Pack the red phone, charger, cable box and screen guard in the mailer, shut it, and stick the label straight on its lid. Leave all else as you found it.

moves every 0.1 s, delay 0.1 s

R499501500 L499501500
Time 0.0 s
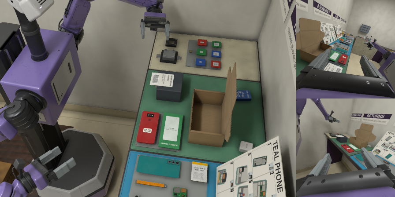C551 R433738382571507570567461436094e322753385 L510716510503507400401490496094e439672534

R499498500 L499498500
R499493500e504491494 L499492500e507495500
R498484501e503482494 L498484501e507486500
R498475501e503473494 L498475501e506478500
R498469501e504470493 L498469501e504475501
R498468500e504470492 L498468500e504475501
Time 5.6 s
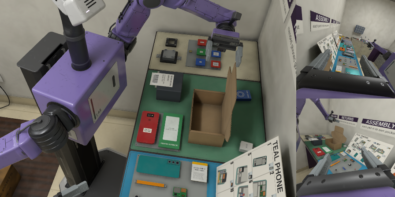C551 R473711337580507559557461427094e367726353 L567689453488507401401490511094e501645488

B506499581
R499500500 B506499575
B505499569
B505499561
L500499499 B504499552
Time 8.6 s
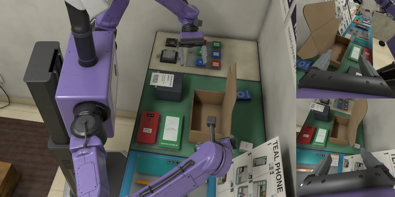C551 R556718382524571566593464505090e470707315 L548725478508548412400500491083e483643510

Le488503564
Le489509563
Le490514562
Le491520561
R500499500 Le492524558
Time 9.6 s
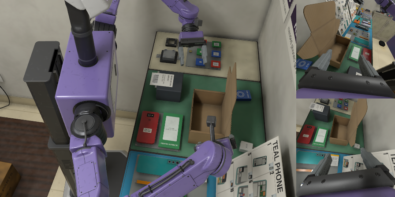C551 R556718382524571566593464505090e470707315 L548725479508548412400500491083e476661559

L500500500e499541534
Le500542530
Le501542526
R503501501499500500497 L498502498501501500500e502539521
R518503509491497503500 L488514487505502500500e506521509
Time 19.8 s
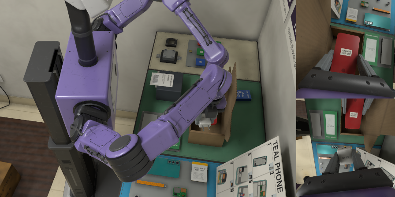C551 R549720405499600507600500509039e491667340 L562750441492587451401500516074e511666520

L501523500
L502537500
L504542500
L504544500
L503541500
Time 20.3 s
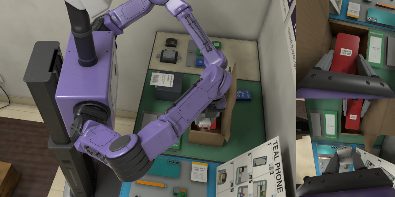C551 R549720405499600507600500509039e491667340 L562763441491586451401499516074e516673518

L501533500
L500525500500500499510
L500515500500500499508
hold
hold
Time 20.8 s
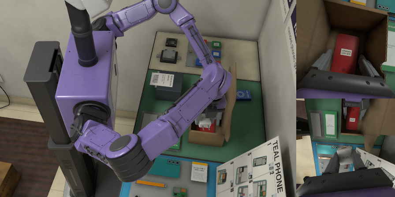C551 R549720405499600507600500509039e491667340 L563775441492587450401500516084e520679517

hold
hold
hold
hold
L500490500
L500478500e494490506
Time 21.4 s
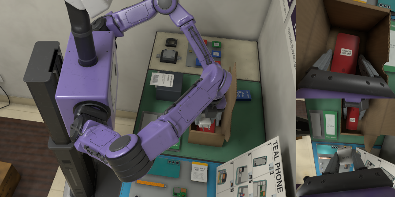C551 R549720405499600507600500509039e491667340 L563775441492587451401500516082e520678517

L499463500
L497453501
L496445502
R500501501 L496442507
R502507507500502499500e502495506 L498446518
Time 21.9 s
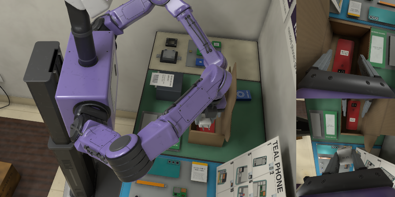C551 R549720405499600507600500509039e491667340 L562755442493587451401501516082e513668520

R506516515500504500500e506490515 L500454532
R510528526500507500500e510482528 L501463546
R514537535500509500500e514478540 L501471554
R515543540500510499500e516476551 L497478558
R516545541500511499500e517479558 L492482558
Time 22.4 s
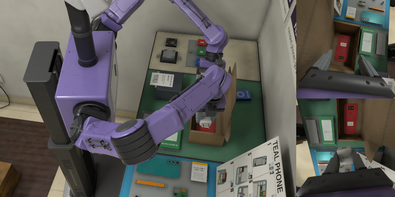C551 R554734417500600507600501498039e496660353 L562738462493586450401501516082e503661534

R516545540500511499500e517483563 L486487558500500501500
R515545538500511499500e517489565 L483490555
R513547531501508499500e516496559 L484494547
R510549521501506499500e514502550 L487497536
R507549510e514507537 L492499521
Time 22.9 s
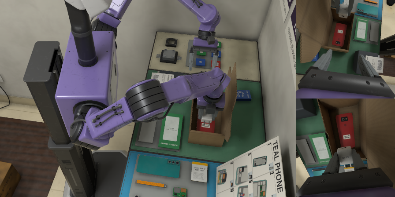C551 R559752430501600507599500486039e503656379 L556734482492586450401501516082e491661549

R505547502
R504543499
R503539499
R502531500
R501523500500500500510
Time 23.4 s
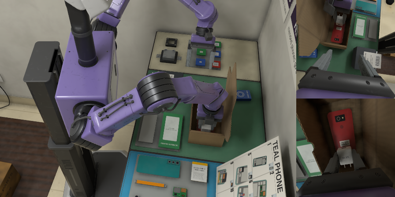C551 R561771431501600507599500484039e510661387 L555734484492586450401500516082e490661550

R500513500500500500508
hold
hold
hold
hold
R500489500
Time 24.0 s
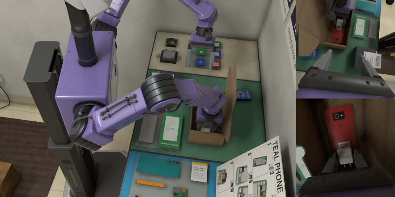C551 R561773431501600507599500484047e511663388 L555734484492586450401500516082e490661550

R499477500
R498461500e484483490
R496451502e480480488
R493445507e477479491
R488447515e476479498
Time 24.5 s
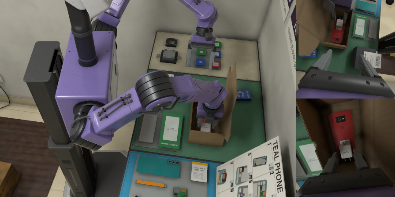C551 R560760431502600507599500484047e504656384 L555734484492586450401500516082e490661550

R480463529e480483510
R474480540e486489520
R474494541
R480499534
R489500519500500500500e494497517
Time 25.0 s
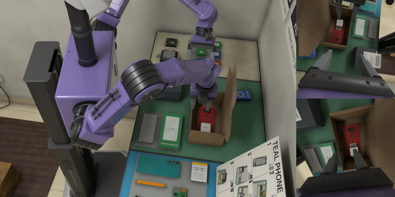C551 R551748446502600507599500484047e498651391 L555734484492586450401500516082e490661550

R495500508
hold
hold
hold
B500500499
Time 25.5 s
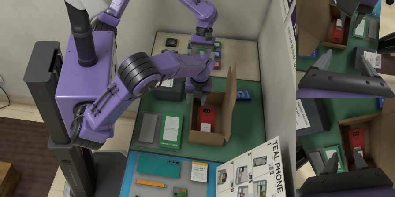C551 R549748448502600507599500484047e497650394 L555734484492586450401500516082e490661550

B498500491
R500500500 B496500476
L500500498 B492500457
R499500498 B490501442
R499500497 B488501431
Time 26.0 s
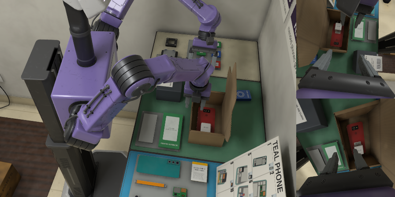C551 R546748437502600507597500475047e488651388 L555735472487586451403500526082e497661545

L499499498 B487501426
B487501427
B488501432
B490501442
B492500457
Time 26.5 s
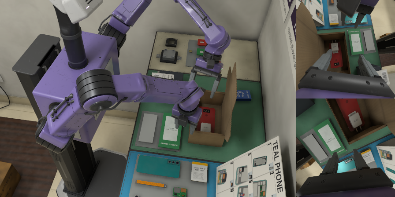C551 R534748412504600506588500452047e466650378 L551734443476586456412500548082e513661528

B495500475
L501500502
R501500502 L501500503
R501500502
hold
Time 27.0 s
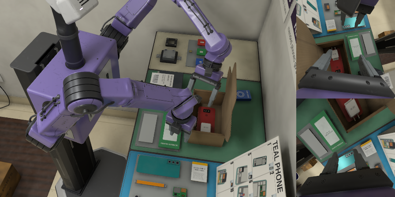C551 R532748408504600506586500448047e462650377 L550734439474586457414500552082e515661525

hold
hold
R493501504504497499513 L504497511501501499500
R486503509508494497533 L510494524502503498500
R479506516515490494500 L518489541503505497500
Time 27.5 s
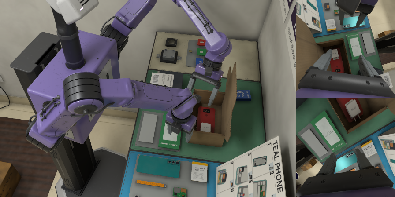C551 R530748409505599510587501451080e461650375 L551734442474587458415500553082e514661527

R476508522519487493512 L522485551504507496503e492505522
R479512528523485492500 L525483559505508495500e492507524
R487516533524484492500 L527483561505509495500
R498520536525484491500 L528484562505509495500
R506521536524485492500 L529484562505509496500
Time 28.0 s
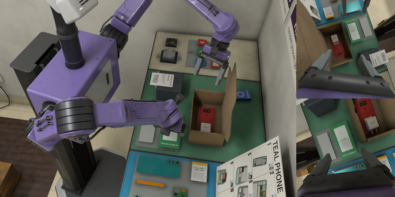C551 R522754421510590542596502471092e461657356 L561727466476591466422503562085e510664536

R509519531520487493500 L529484562506509496500e496506512
R509515523515490495500 L530486561506509495500e499507509
R506509514 L536495556506510494500e507509502
L542506548507511493500e516510492
R501500502501500499500 L548522530507511494500
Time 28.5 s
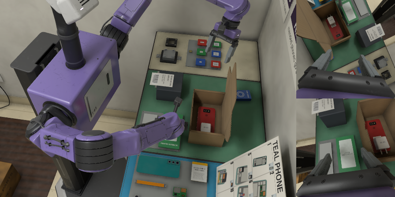C551 R525760430509579560599500485092e470671347 L575723491479595476431503573085e511667539

L551535512507511494500
L551544496506510494500
L549548487506509494500
L547549484505509494500
L545550483505509494500
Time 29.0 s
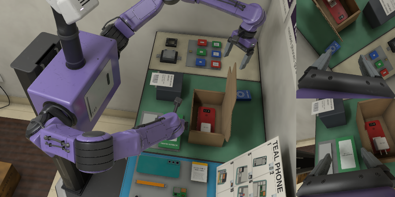C551 R526760430510579561599500484092e469671347 L596740492483598487443501582085e526675524

L540551479504512495500
L533552476503515495500
L521547475502516497500
L511537478501515497500
R499500500 L503522486500510498500
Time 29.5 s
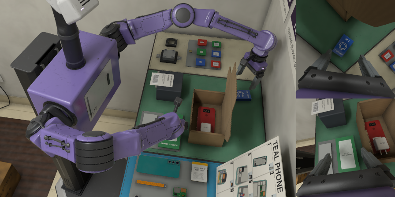C551 R526760430510579561599500484092e469671347 L609760483486599495461499592085e537691507

hold
L500502498
hold
hold
R501509502 L500509499
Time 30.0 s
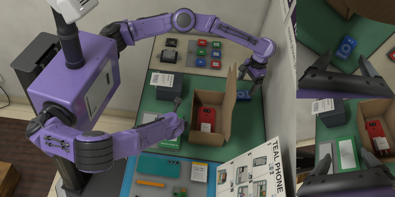C551 R525760430510579561599500484092e469671347 L609763481487599495465500594085e537692506

R501517504 L500518500
R501526507e515517503 L499527500e503515501
R502529507e516519503 L500530500
R502529507e515519504 L499529500
R501525505e513514506 L499525499
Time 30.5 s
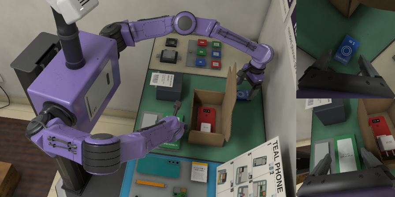C551 R526770433510579561599500485092e475678349 L609773481487599495465500594085e538697506

R500516503500500500500e508509504 L498515500
Re504504502 L499507499
hold
R499500500500500500488 L500500500500500500464
hold
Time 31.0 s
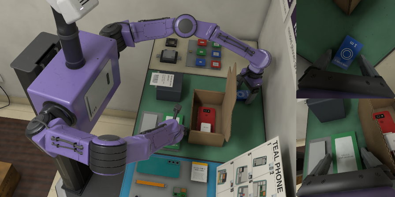C551 R526774434510579561599500485088e477680350 L609777481487599495465500594071e538699506

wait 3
R500500500500500500496 L500500500500500500494
hold
hold
R500491500 L500489501
R500482500 L500477502500499500500
R500469500 L501460507500495500500
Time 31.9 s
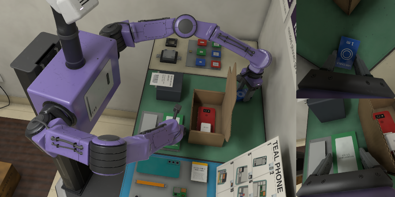C551 R526773433510579561599500485083e476678349 L609775481487599495465500594053e538697506

R499461500 L500450513500490500500
R499456500 L498446523500485500500
R500456500 L493451532500482501500
R500462501 L480464538500481501500e479467543
R500471501 L466476539500481501500e471466554
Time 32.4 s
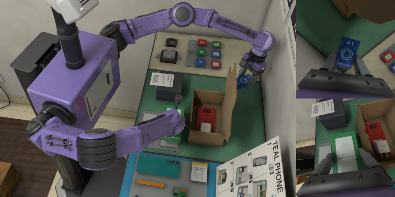C551 R526754433510579561599500484083e469669349 L607754491488599493446500584053e533685515

R500483501 L451488530500482500500e463466560
L442494518500482500500e458469555
L437497508500482501500e456474549
L436498502500482501500e456479541
R500500499 L438499492500481501500e460481530
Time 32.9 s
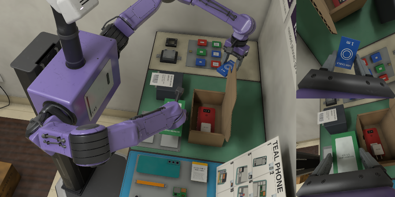C551 R526750434509579561599500485083e467667349 L586750499491599490427501568053e515672539

L443500479500479501500e467480516
L456500462500478501500e482478496
L470500449500479501500e496477478
L483501439500481501500e508478464
L490502436500482501500e512480457
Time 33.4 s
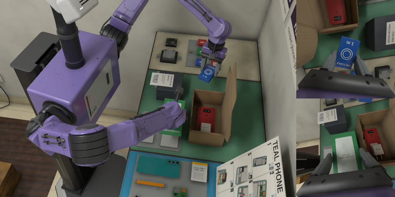C551 R526750434510579561599500485083e467667349 L567750486494599488410500543053e508662537

L493503435500482500500e514483454
L493502438500483500500e512486453
L494501447499486500500e509490460
L495501459499490500500e506493468
L498501475499494499500e503497482
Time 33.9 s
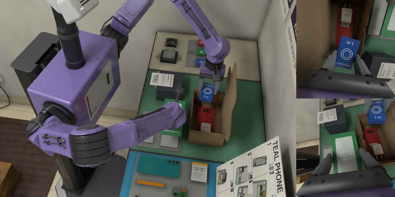C551 R526750434510579561599500485083e467667349 L564751461497599487402499520053e513657519

hold
hold
hold
hold
L500510500500497500500
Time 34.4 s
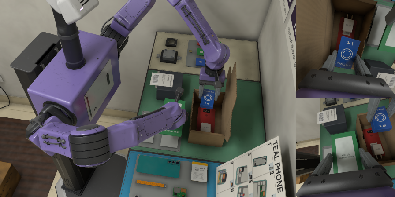C551 R526750434510579561599500485083e467667349 L563751457498599486401500516053e513656517

L500521500500495500500
L501534500500493501500
L502539500500494500500
L503540500e517514489
L503537500
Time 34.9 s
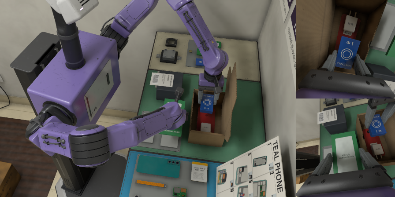C551 R526750434510579561599500485083e467667349 L564762456498599486400499509053e518659512

L502530499
L501522500499500500510
L500513500499500500508
hold
hold
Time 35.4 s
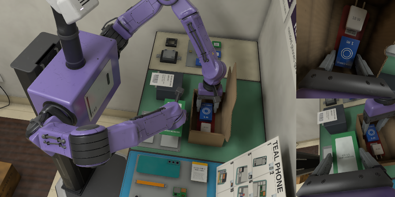C551 R526750434510579561599500485083e467667349 L565773456498599486400499508061e522664510

hold
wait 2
L499489500
L499477500
L498461500e483484511
L498451502500499500500e479482515
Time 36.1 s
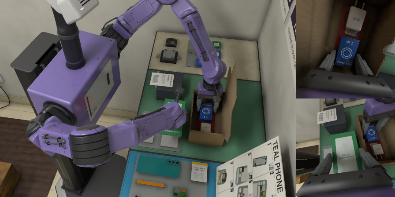C551 R526750434509579561599500485083e467667349 L565769456499599486400500508061e519661512

L498446508499498500500e475482523
R501500500 L501448518496496499504e473486532
R510500503 L505465534492492499500e475495545
R521499507 L510484548489489498503e477506555
R537499513 L513499558487487499500e479516559
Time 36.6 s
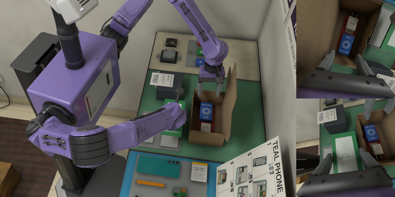C551 R529750434509579561599500485083e469668350 L565749466502598478400502500068e508656527

R547500517 L515505558487486498503e479521557
R545500516 L512505548489489499500e481518543
R536499512 L508505534491492500500e484490503
R527499508 L507502527493493499500e487473475
R524498506 L509499524494492497500e490470468
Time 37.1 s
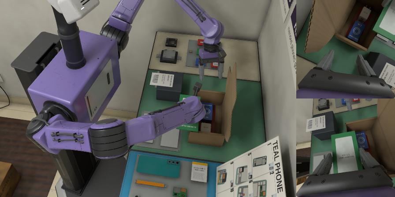C551 R545750440509579560599500485083e479675359 L569751485507593463401501485071e500658538

R526500507 L512498526493491496500e492481479
R537501513 L519499534488488494500e495490488
R544507516 L528498541483484491500e497496496
R537520513 L535495541480481488500e499502504
R523533507 L538491534480480486500e500506509
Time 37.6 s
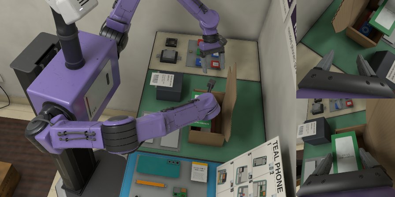C551 R559751445509579561599500485083e487684369 L577750498522584451406506467071e498653533

R510539501 L537486524483480483500e500505508
R505536498 L536482513488480479500e499500502
R502529498 L532478499497482476500e496491490
R501521499 L527477487505485475500e495486480
R500512500 L519478477512489477500e494484474
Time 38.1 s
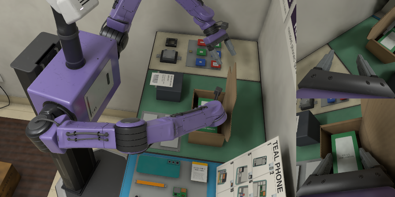C551 R564765446509579561599500485083e491693372 L593743506558562448423522440071e498652532

L512480472515491480500e495482463
L507483473514493484500e499481449
R499500500501500500510 L505486478512495487500e502483439
R500500499501500500508 L505490486509496491500e502489451
R500500499 L503495493e501495472
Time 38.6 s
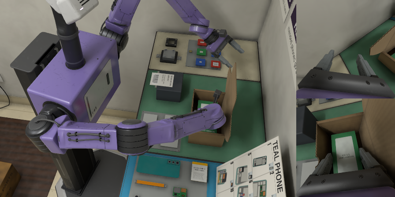C551 R564767446509578561599500485091e491694372 L598735495579552468441554440071e497645512

Le500499491
hold
hold
hold
hold
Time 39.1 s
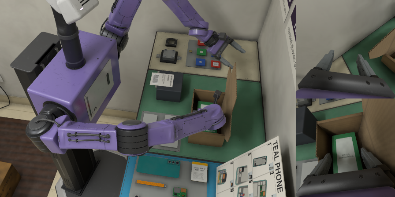C551 R564767446510578561599500485091e491694372 L598735495580551470442555440071e497645510

hold
R500488500
R499475501
R498456500
R495445498500500500484
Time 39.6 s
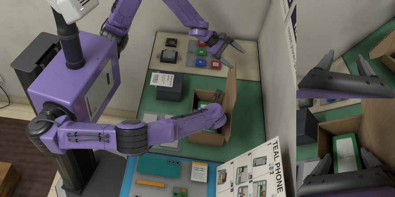C551 R564762446510578561599500485091e490690371 L598735495580551470442555440071e497645510

R494436492502501500500e485468487
R493434485504502500481e482470479
R495434478506503499500e480474473
R495435474506503499482e478476473
R495436472507503498500
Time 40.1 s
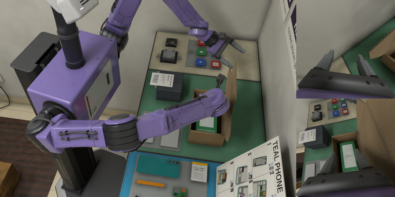C551 R561736440512575565598500482043e482677363 L598735495580551469442555440071e497645510

R495436472507503498481
R496436472507503498500
R499437474507503499486
R512441481508504499500
R527449490508505499495
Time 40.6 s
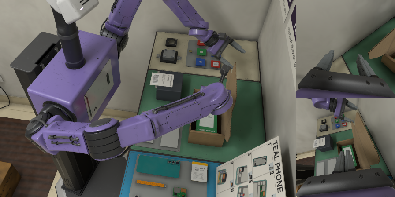C551 R561705428518567572597499476001e474670355 L598735494580551470442555440071e497645510

R545470505507506499500
R555490518505506499500
R552505523503506500500
R541508521
R524506513501503499500
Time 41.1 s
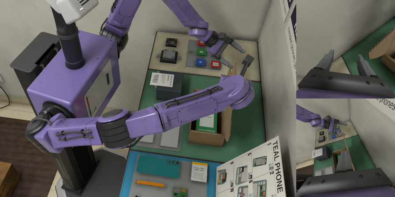C551 R579699432524562575595501469000e486679373 L598735495580551470442555440071e497645510

hold
hold
hold
hold
R498503501
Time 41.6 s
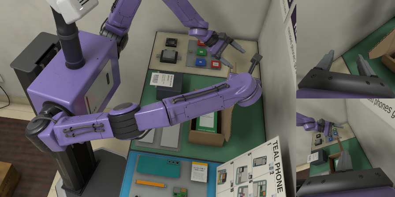C551 R583700434526561575595500468000e488681377 L598735494580551470442555440071e497645510

R494506502
R491508501
R489509501e493493482
R488508501e492493482
R486508503499500501500e490492483
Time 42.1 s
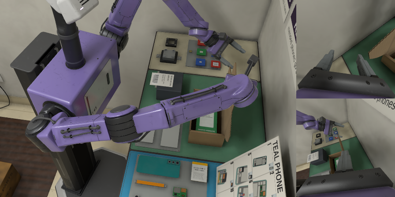C551 R580702435526561575595500467000e485678371 L598735494580551470442555440071e497645510

R481509504e486488480
R475513505499500501500
R471519505
R471524505
R474531504
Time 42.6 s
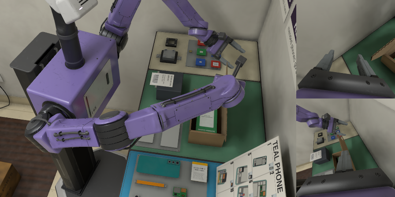C551 R570704437527560575594500467000e478672361 L598734494580551470442555440071e497645510

R479539503
R486542502
R490540501
R495539501
R499538500e508516495
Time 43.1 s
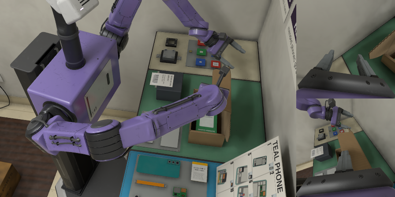C551 R562719438526561575594501467000e476673355 L598735495580551470442555440071e497645510

R505535499
R508529498
R506511494
R501495489
R497477481
